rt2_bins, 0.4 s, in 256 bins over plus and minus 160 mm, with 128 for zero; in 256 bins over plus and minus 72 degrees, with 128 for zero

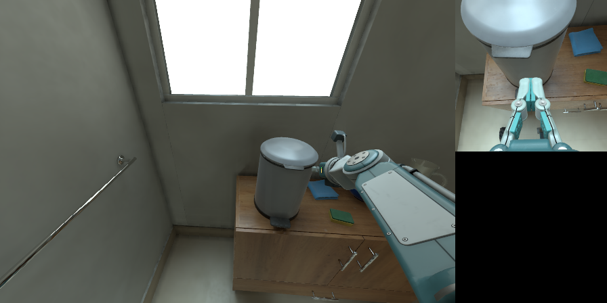R 422 -126 260, 81 -6 -58, -7 -100 0, 0. Base. Head 0 31. Camera 31 159 557, 86 0 -51, 1 -100 0

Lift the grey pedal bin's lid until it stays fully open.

0 128 128 128 128 128 128 255 144 174 123 128 128
